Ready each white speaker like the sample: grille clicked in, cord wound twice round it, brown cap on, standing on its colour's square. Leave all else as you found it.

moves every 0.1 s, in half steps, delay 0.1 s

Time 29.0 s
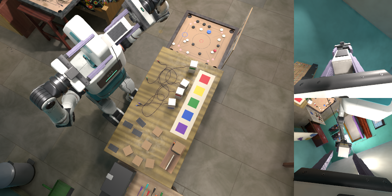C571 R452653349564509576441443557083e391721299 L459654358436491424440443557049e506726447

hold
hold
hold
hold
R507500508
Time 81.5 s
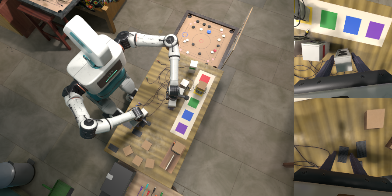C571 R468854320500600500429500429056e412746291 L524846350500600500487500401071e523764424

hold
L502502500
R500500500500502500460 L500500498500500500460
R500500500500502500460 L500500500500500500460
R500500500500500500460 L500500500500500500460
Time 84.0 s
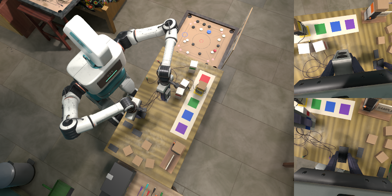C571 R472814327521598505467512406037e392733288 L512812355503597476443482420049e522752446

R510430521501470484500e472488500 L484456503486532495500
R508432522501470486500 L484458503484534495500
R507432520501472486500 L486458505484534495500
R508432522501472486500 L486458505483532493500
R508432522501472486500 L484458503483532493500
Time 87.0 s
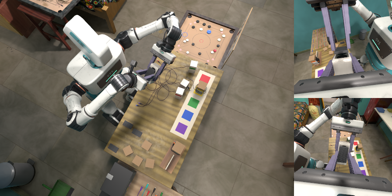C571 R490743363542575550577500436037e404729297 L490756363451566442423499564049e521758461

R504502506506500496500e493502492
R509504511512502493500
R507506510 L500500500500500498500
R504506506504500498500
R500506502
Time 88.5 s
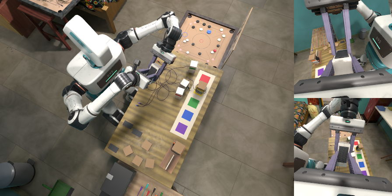C571 R493747366542576550576501435037e406729299 L491757364452567443423499564049e521758462

R511526517
hold
hold
hold
R505518514
R503512510
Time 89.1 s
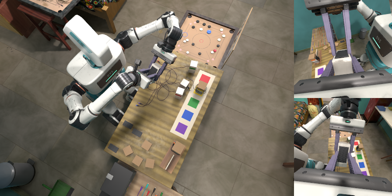C571 R493748366542576550576501435037e407729299 L492758364452567443423499564049e521759462

R496500502
R492492497
R492490495
R494490494
R496492494
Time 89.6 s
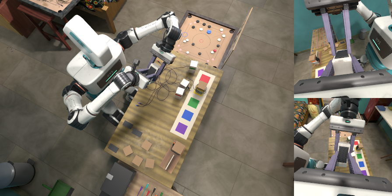C571 R492745365541576550576501435037e406729299 L490756363452566442423500564049e521758461

hold
hold
R500500500
R502502502500500500530
R502502502
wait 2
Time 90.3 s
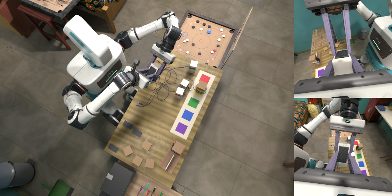C571 R492745365542576549576501435037e406729299 L490756363452566442423500564049e521758461

hold
hold
hold
R500504500
R500508500
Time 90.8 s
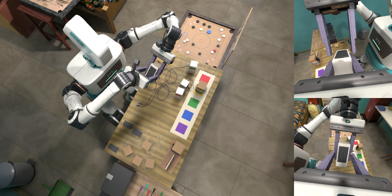C571 R492746365541576550576501435067e406729299 L490756363452566442423500564049e521758461

R500510500502500498500
R500512500
R500510500
R500508502
hold
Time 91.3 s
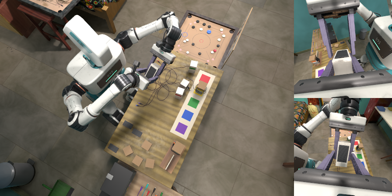C571 R492748365542576550576501435067e405730297 L490756363452566442423500564049e521758461

R500502500
R500500500500498498460
R500500500500498498460
R498500500500500500460
R498500500500500500460
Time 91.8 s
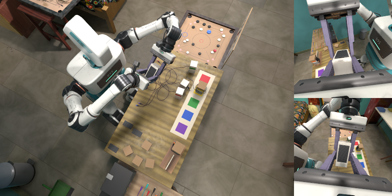C571 R492749365542575551577500436048e405731297 L490756363452566442423500564049e521758461

R500500500500500500490
R500500500500500500490
R500500500500500500490
hold
hold
hold
hold
L500500500500500500524
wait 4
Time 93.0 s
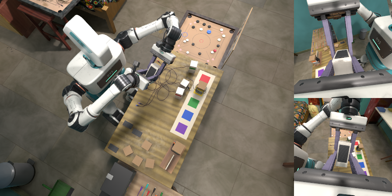C571 R492749365542575551577500436048e405731296 L490756363452566442423500564059e521758461

hold
L504494506
L511482515
L524464530
L540446547
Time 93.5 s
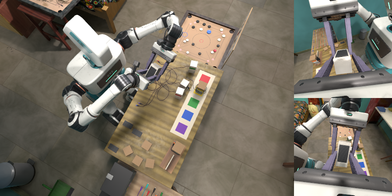C571 R492749365542575550577500436048e405731297 L492753365452566443423500564073e521757461

R500498500502506504500 L542442553498498500500
R500498500507514510500 L536448548498496498500e489480515
R500498500515528519500 L521464537495490492500
R498498500526546528500e484484505 L502484522491484489500
R498498500535560538500 L491498511489482487500
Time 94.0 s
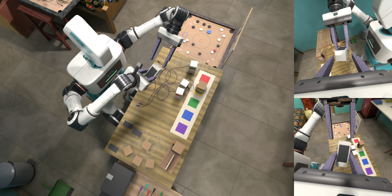C571 R492749365542576550564514425048e405730297 L500741377457566438420505560073e518754466

R498498500539570545500 L487500509489480487500
R500498498542574549500 L486502507489480487500
R500498500544576549500e481474515 L487502509489480487500
R500498500544576551500 L489502509489482489500
R500498500542576551500 L490500507493488490500
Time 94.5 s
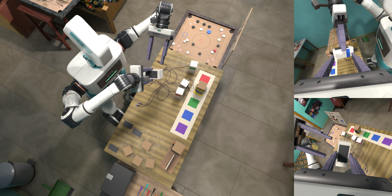C571 R492749365542575551490559420048e400724300 L497741380479562425412521542073e514757477

R500498500542576551500 L494500502496494494500
R500498500542576549500
R500498500542576549500 L500500500
R498500500542576551500e482472525
R500498500542572547500
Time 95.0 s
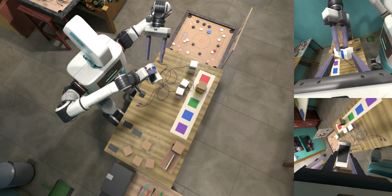C571 R492749365542576550420557481048e396717305 L496741380485561422411525537073e512758481

R500498500537566543500
R500500498529554536500 L500504496
R500498498520536523500 L497508488
R500498500511518511500 L494518476
R500498500504506504500 L491528463
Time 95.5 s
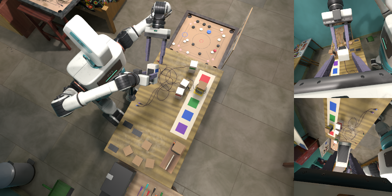C571 R492749365542575550410526536048e393712311 L496742378484561422411525538073e513758480

R500498500 L493530460
R500498500500500500500 L494524470
L495514482
L497506492
hold
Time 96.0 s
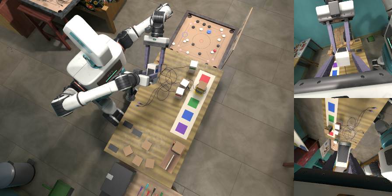C571 R492749365542576550411525537048e393712311 L494749371484561422411525538073e514758478

hold
L500500502500500500460
L500500502500500500460
L500500500500500500460
L500500500500500500460
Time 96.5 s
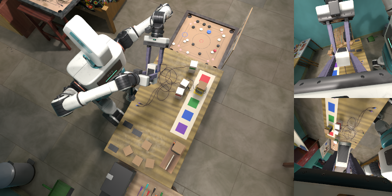C571 R492749365542576550410525537048e393712311 L494749371484561422411525538049e514759478

L500500500500500500490
L500500500500500500490
L500500500500500500490
hold
hold
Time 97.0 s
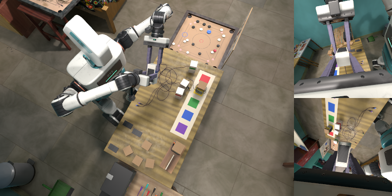C571 R492749365542576550410525537048e393712311 L494749371484561422411525538049e514759478

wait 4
R498498500
hold
hold
R498498500500500500535 L500500500
hold
hold
R500498500
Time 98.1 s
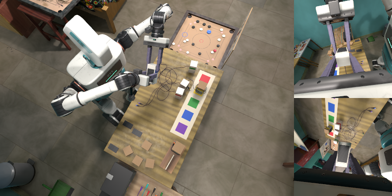C571 R492749365542576550411525537048e393712311 L494749371484561422411525538048e514759478

R500498500
hold
R498500498
R491496491502500498500
R482490479504500496500
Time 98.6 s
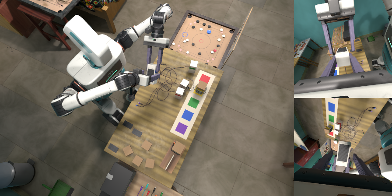C571 R492748365542576550411525537083e393712311 L494749371484561422411525538048e514759478

R467478460507500491500
R452468443509498489500 L498496500
R441460432513498487500 L496488496498500504500
R435456431513498485500e418532450 L493476492497502510500
R433448435515498483500e419536458 L489456487493506519500
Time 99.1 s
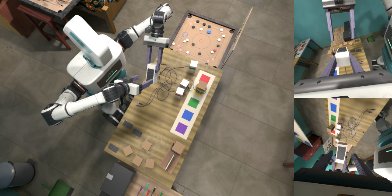C571 R482741353548567556413530539083e379716300 L494748370484560422411524538048e514758477

R432440443517498483500 L485436485492508525500
R430434447517498481500 L481422481490508529500e508480471
R428434451517498481500 L478414478486508533500e506478471
R428432453519498481500 L478412478487508535500
R428430451519498481500 L480412477486508533500
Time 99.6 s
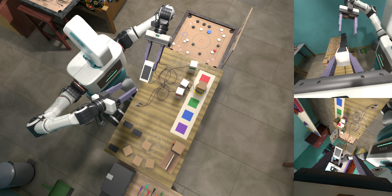C571 R462725337558548566419539543083e357728290 L489730366464548420410505543048e517754470

R430430451517496481500 L480412477486510533500
R430428453517496481500 L480410479487510535500
R435426455517498481500 L482412479489508535500
R441422460517498483500 L482410479489508535500
R458412473515498485500e498492506 L482410479488508533500
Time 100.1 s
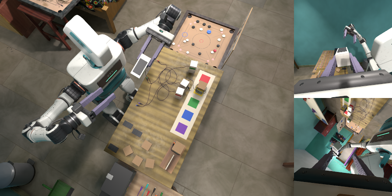C571 R443705323563525573426546549083e346739286 L484706360445524420416482552048e519750459

R479400485513498485500e515470513 L485412481488506531500e498482470
R494390496511498487500 L487416487488500525500e495478480
R498388502509498489500 L489420493491494519500e489472489
R500394502509500489500 L492424497495486510500
R500406502509500489500 L494430498498480504500
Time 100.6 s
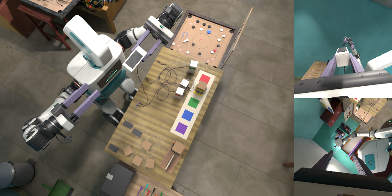C571 R437677319564508576431549553083e352730289 L480683355440502420424467556048e518744451

R500432500508500493500 L494430500498478502500
R500458500504500494500 L496432500498476500500
R502480500495500486500 L496432500498476500500
R500494498482500475500 L496430502498476500500
R500498498465500456500 L496430502498476500500
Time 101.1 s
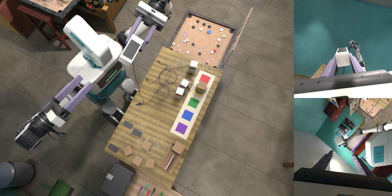C571 R437661320564500577435554554083e360723293 L479664355458501409415466540048e509730451

R500500500449500440500 L496432502498476500500
R500500500438500426500 L498432502498476500500
R500500500432500419500e504504496 L498432502498478500500
R500500500432500419500 L496436502498480500500
R500500502434500425500 L496442502498480502500
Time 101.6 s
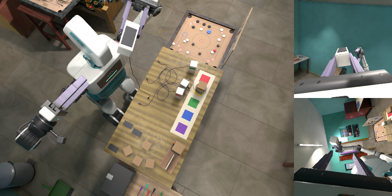C571 R437661319564500577482597515083e362725292 L478645356479501402408466520048e494715449

R500500500447500440500 L498458502498486502500
R500500500465500458500 L500474502498492500500
R502500500482500477500
L502496500498498500500
hold
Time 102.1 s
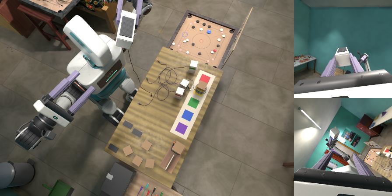C571 R437661319564500577530592474083e364726290 L477636356490500401407466509048e483707445

R498500500
hold
hold
hold
hold
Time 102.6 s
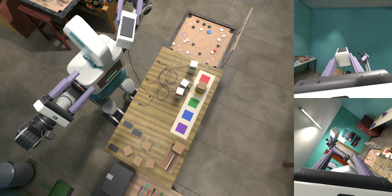C571 R437661319564500577531592474083e364726290 L477636356490500400406466509048e483707445

hold
hold
R500500500491500491500 L496502502500504502500
R500500500480500477500 L492508505502510504500
R500500500463500457500 L489518509504518506500
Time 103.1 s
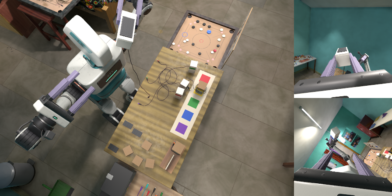C571 R437661319564500577533590472083e364726290 L477636356489500401407465510048e484708445

R502500500447500438500 L483526513505526510500
R502500500438500426500e506504496 L479530518507532512500
R500500502432500419500 L480532522509534513500
R498500500430500417500 L478534522509534513500
R500500498430500417500 L475534520509534513500
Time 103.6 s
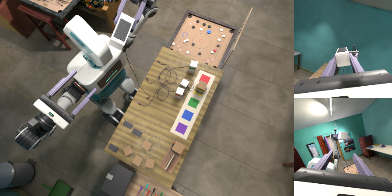C571 R437661320565500576574524437083e366728288 L472644361461505408417454532048e494714444

R502500500428498417500 L479532520509534511500
R500500500428498417500e510502497 L481530519507532512500
R498500500430500417500 L485522517505524510500
R498500500430500417500 L491514513504516506500
R498500500430500417500 L492506507
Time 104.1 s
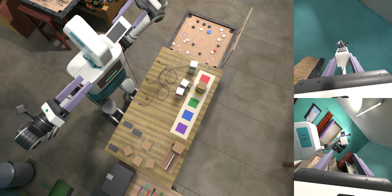C571 R437661319564500577559436451083e369729287 L467652365438505421433444549048e501719442

R500500500430500417500
R500500502432500421500
R500500502437498428500e508502503
R500500500452500445500
R500500502469500462500
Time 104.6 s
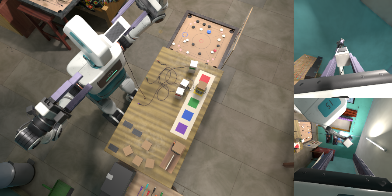C571 R437661319564500577486402513083e372730286 L467653366436506423435443550048e501719441

R505498508482500477500
R509496515491500487500
R516492533489500485500
R521488547484500479500
R528486556480502473500
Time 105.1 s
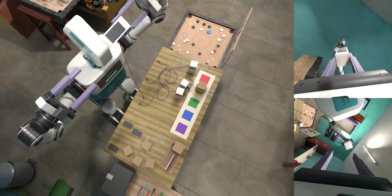C571 R439660323564499577467409527083e374731286 L466653366436506423435443550048e501719441

R530486560480502469500
R531484562480500469500
R530484560480500469500
R528484558480502471500
R526488550482502475500e515490511
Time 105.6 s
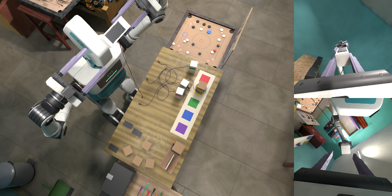C571 R447656340564496577445429543083e379730288 L466653366436506423435443550048e501719441

R517490537489500481500e509492507
R512494521493500488500
R505498510
R500500502500500498500
R498500500
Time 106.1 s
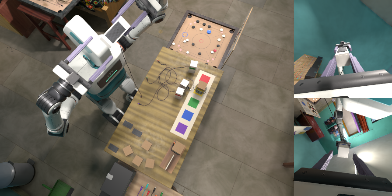C571 R452654348564495576435443550083e382728290 L467653366436506423435443550048e501719441

hold
hold
hold
hold
hold
